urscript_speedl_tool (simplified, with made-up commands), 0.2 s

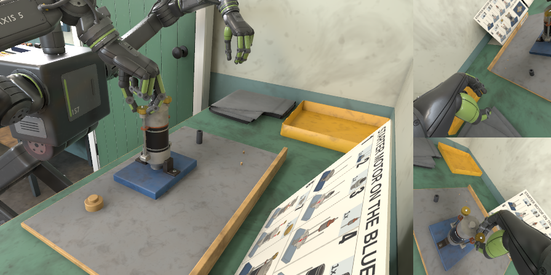R -126 223 566, 0 100 1, 100 0 2, 16, tips 15 32 124, 24 62 125, 6 64 126, -10 42 57, -22 41 52. L 99 188 945, 0 100 0, -56 0 83, 33, tips 15 -23 125, 24 -70 125, 6 -71 125, -10 -40 66, -22 -39 59. Base. Camera 427, 2 46 89, 100 -5 0

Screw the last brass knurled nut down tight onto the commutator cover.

right: speedl(in_tool([0.000, -0.001, 0.000, 0.00, -0.04, 0.18]), a=5)
right: rq_move(252)
right: set_thumb([0.000, -0.001, 0.000])
right: set_index([0.000, 0.002, 0.003])
right: set_middle([0.000, 0.006, 0.000])
right: set_ring([0.000, 0.000, 0.000])
right: set_little([0.000, 0.000, 0.000])
left: speedl(in_tool([-0.001, 0.002, 0.000, 0.00, 0.00, 0.00]), a=5)
left: rq_move(169)
left: set_thumb([0.000, 0.000, 0.000])
left: set_index([0.000, 0.000, 0.000])
left: set_middle([0.000, 0.000, 0.000])
left: set_ring([0.000, 0.000, 0.000])
left: set_little([0.000, 0.000, 0.000])
set_base([0.000, 0.000, 0.00])
